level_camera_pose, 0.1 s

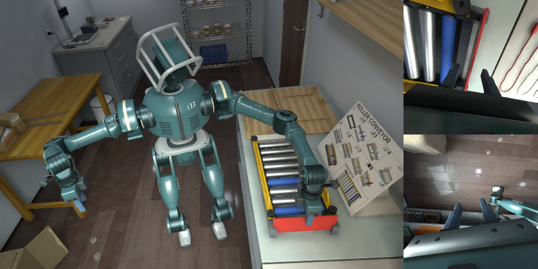R -537 761 642, 0 100 0, -29 0 96, 42. L 273 855 589, 0 100 0, -1 0 -100, 50. Base. Camera 972, -7 61 79, 99 12 0
R366690411500600500471500596042 L568714397500600500499500400050 B500500500

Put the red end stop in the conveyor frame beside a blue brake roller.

L568702397500600501499501400050
